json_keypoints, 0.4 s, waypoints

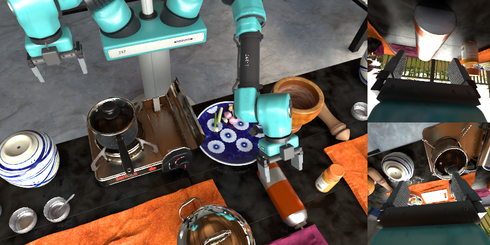R 605 -323 350, 0 0 -100, 0 100 0, 94. L 921 193 108, 55 4 -83, -7 100 0, 94. Camera 1203 -175 851, -57 16 -81, 28 96 -1
{"right": {"points": [605.3, -322.7, 470.3, 605.4, -379.8, 350.3, 605.4, -265.8, 350.3]}, "left": {"points": [854.5, 187.9, 208.2, 916.4, 250.1, 108.4, 924.8, 136.4, 107.9]}}

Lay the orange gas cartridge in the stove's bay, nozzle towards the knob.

{"left": {"points": [861.9, 188.2, 201.4, 924.0, 250.5, 101.8, 932.5, 136.8, 101.3]}}
